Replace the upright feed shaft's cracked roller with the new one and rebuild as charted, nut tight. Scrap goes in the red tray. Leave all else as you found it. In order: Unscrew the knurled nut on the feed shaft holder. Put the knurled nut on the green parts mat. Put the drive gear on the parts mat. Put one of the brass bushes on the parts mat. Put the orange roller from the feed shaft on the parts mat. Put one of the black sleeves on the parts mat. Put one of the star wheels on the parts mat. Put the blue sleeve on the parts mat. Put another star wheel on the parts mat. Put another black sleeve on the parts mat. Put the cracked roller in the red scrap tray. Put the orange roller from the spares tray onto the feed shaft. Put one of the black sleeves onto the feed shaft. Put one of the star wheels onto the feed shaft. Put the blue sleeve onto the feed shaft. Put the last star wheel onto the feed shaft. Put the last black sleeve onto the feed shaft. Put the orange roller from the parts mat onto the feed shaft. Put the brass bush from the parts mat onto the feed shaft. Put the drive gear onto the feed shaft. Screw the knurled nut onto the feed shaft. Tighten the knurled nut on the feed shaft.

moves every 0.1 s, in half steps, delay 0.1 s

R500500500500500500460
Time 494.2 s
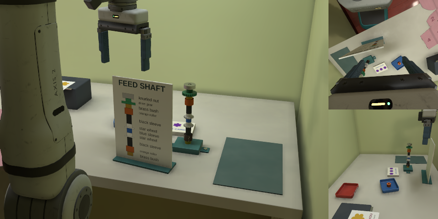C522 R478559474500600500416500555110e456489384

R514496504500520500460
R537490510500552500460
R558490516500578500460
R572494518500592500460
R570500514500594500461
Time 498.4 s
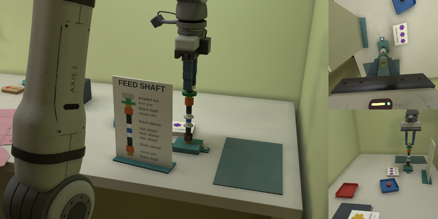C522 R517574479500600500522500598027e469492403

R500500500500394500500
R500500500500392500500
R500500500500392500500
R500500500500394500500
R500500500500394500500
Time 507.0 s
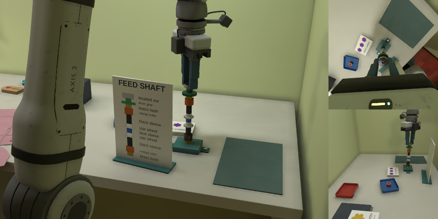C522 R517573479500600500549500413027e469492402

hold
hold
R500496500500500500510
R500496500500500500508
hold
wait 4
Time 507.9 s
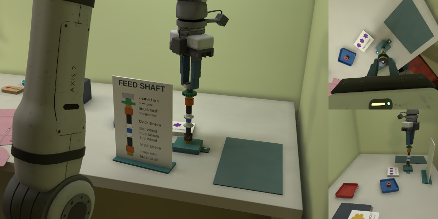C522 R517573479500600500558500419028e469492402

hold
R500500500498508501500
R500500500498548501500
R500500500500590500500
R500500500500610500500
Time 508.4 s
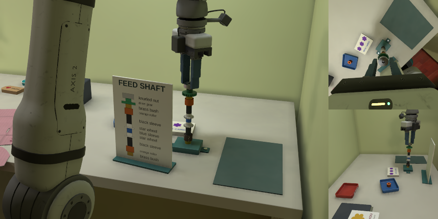C522 R517572479500600500537500407035e469492403

R500500500500612500500
R500502500499612498500
R499502498499614498500
R500500500500614500500
R500500500500614500500
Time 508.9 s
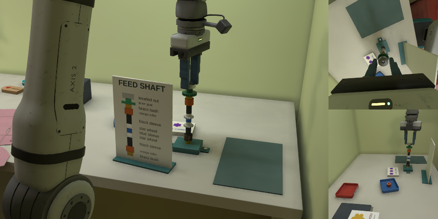C522 R517573479500600500437500422035e469492402

R500500500500614500500
R498500501500612500500
R500500500500612500500
R500500500500614500500
R500500500500614500500
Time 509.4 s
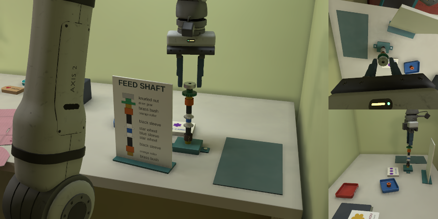C522 R517573479500600500401500516035e469492403

R500500500500612500500
R500500500500612500500
R500500500500614500500
R500500500500614500500
R500500500500614500500
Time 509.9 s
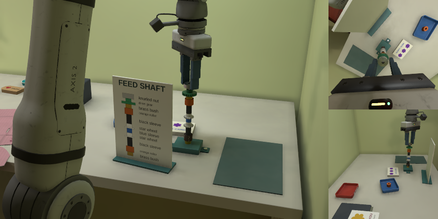C522 R517573479500600500466500594035e469492403

R500500500500614500500
R499500498500612500500
R500500500499612498500
R500500500499614498500
R500500500500614500500
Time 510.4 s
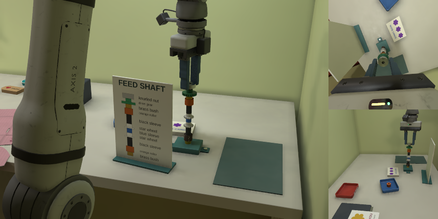C522 R517573479500600500565500576035e469492403

R500500500502614499500
R500500500502612499500
R500500500500604500486
R500500500500566500500
R500500500500526500500
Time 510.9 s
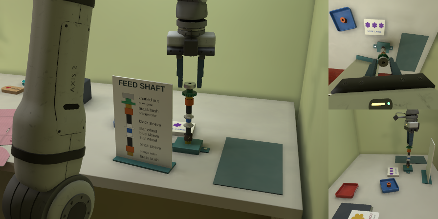C522 R517573479500600500599500488035e469492403

hold
hold
hold
R499498498500492500493
R499498498500452500500
R499498498500410500500
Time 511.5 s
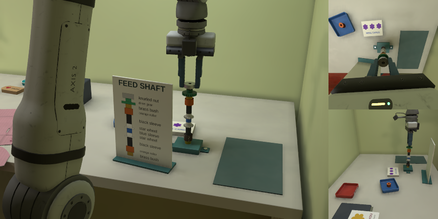C522 R517573479500600500599500484027e469492402

R499498498500390500500
R500498500500386500500
R500498500500386500500
R500498500500386500500
R502498499500386500500
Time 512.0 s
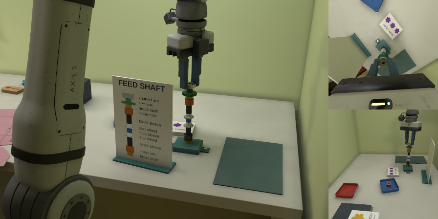C522 R517573479500600500570500572027e469492402

R502498499500388500500
R502498499500388500500
R502498499500386500500
R503498501500386500500
R501498502500386500500
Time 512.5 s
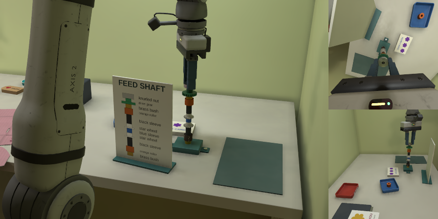C522 R517573479500600500472500596027e469492402

R501498502500386500500
R501498502500386500500
R501498502500388500500
R501498502500388500500
R501498502500386500500
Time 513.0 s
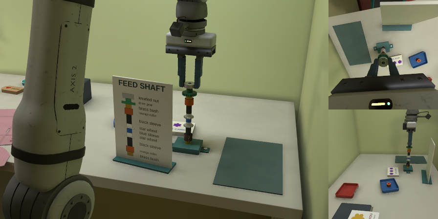C522 R517573478500600500403500523027e469492402

R501498502500386500500
R499498503500386500500
R499498503500386500500
R499498503500386500500
R499498503500388500500
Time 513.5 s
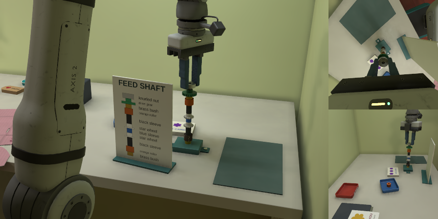C522 R517573478500600500433500426027e469492402

R498498501500388500500
R498498501500386500500
R498496501500386500500
R498494501500394500500
R498494501500434500500
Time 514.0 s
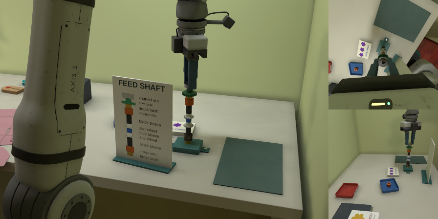C522 R517573479500600500531500405027e469492402

R498494501500476500500
hold
hold
R498494501500500500510
R498494501500500500508
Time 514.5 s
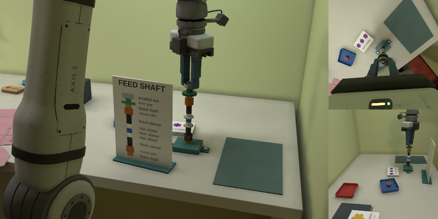C522 R517573479500600500558500418027e469492402

hold
R499498498
R502500499500508500500
R500500500500548500500
R500500500500590500500
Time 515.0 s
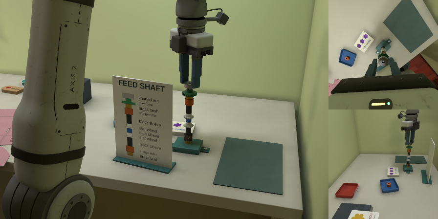C522 R517572479500600500552500415035e469492402

R500502500500610500500
R500500500500612500500
R500500500500612500500
R500500500500614500500
R499500498500614500500
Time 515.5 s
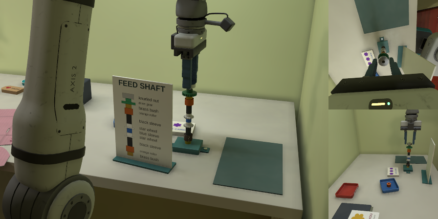C522 R517572479500600500455500410035e469492402

R499500498500614500500
R500500500500612500500
R500500500500612500500
R500500500500614500500
R500500500500614500500
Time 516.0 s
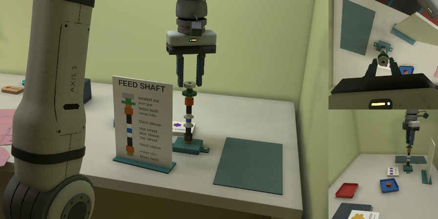C522 R517572479500600500400500495035e469492402

R500500500500614500500
R500500500500614500500
R500500500500612500500
R500500500500612500500
R500500500500614500500
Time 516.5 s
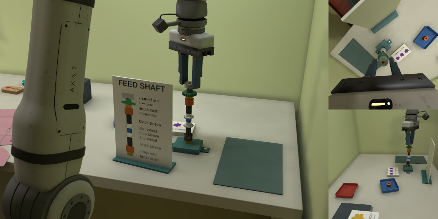C522 R517573479500600500446500584035e469492402

R500500500500614500500
R500500500500612500500
R500500500500612500500
R500500500500614500500
R500500500500614500500
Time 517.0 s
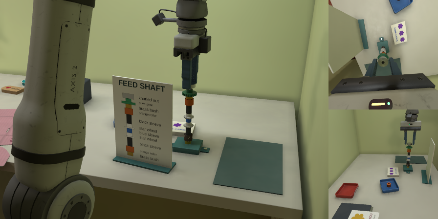C522 R517573479500600500547500588035e469492403

R500500500499614498500
R500500500499614498500
R500500500502612499500
R500500500502604499486
R499500498500566500500
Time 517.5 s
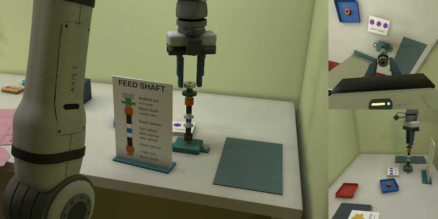C522 R517573479500600500600500503035e469492403

R500500500500524500500
R500500500500504500500
R500500500500492500500
R500500500500454500493
R500500500500412500500
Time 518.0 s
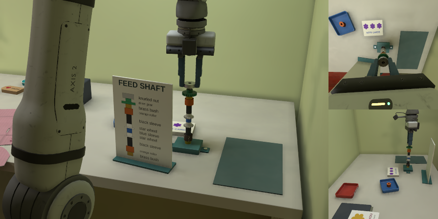C522 R517573479500600500599500489027e469492402

R500500500500390500500
R500500500500386500500
R500500500500386500500
R500500500500386500500
R500500500500386500500
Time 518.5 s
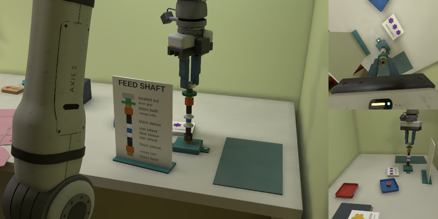C522 R517573479500600500562500579027e469492402

R500500500500388500500
R500500500500388500500
R500500500500386500500
R500500500500386500500
R500500500500386500500
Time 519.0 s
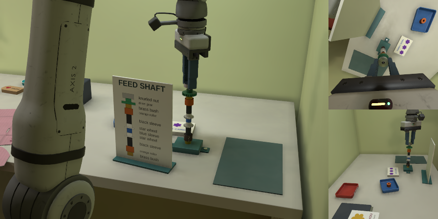C522 R517573479500600500462500592027e469492402

R501500502500386500500
R501500502500386500500
R501500502500388500500
R501500502500388500500
R501500502500386500500
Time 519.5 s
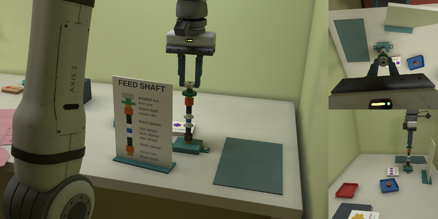C522 R517573478500600500401500512027e469492402

R501500502500386500500
R501500502500386500500
R501500502500386500500
R498500501500386500500
R498500501500386500500
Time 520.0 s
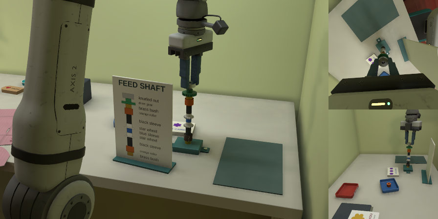C522 R517573479500600500441500419027e469492402

R498500501500388500500
R498500501500388500500
R498498501500386500500
R498494501500394500500
R498494501500434500500
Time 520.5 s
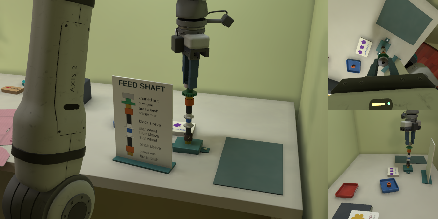C522 R517573479500600500540500408027e469492402

R500494500500476500500
hold
R500494500500500500500
R500494500500500500510
R500494500500500500508
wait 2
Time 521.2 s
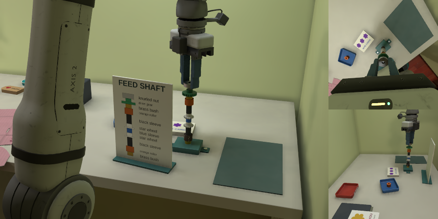C522 R517573479500600500558500418027e469492402

R499500498500508500500
R500502500500546500500
R500502500500588500500
R500502500500610500500
R498500501500614500500
